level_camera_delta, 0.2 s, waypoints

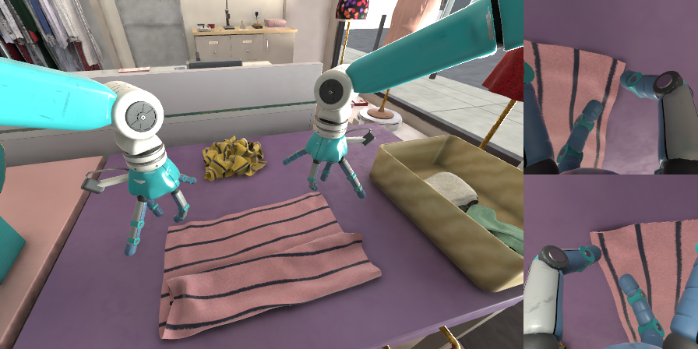R 136 339 409, 0 100 -2, -63 -2 -77, 28, tips 0 -21 123, 96 0 108, 0 20 123, -96 0 108. L -186 338 305, -1 100 0, -95 -1 32, 28, tips 0 20 123, 94 0 111, 0 -21 123, -96 0 109. Base. Head -15 38. Camera 1197, 0 62 79, 100 0 0

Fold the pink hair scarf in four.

R496510509501485500501i500500500m500500500r500500500 L498510508500517500499t500500500i504500496m500500500r499500499 B500500500
